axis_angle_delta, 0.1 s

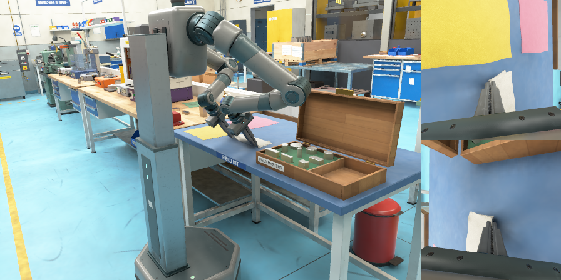R 321 -197 26, 56 0 -83, -83 0 -56, 2. L 323 9 26, 56 0 -83, 83 0 56, 3. Base. Camera -724 -1501 566, 50 82 -30, 85 -53 -5

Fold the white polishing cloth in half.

right position: -0.1 0.0 0.0; rotation: 0.16 -0.98 0.12 0.3; gripper: 0.0
left position: -0.1 0.1 -0.1; rotation: 0.56 -0.81 0.18 0.1; gripper: 0.4
base: 0.0 0.0 0.0
